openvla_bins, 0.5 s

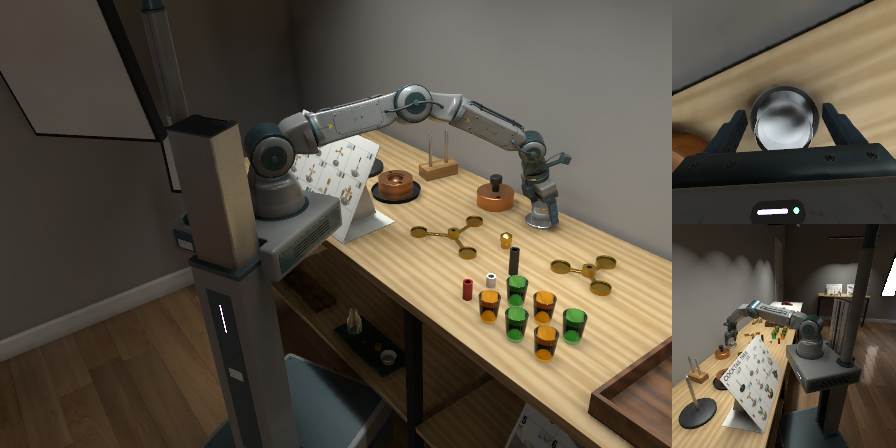R 602 -35 1721, 35 77 53, 25 47 -85, 90. Base. Camera 923, -8 -86 -50

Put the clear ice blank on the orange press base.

128 128 127 128 128 128 105 128 128 128
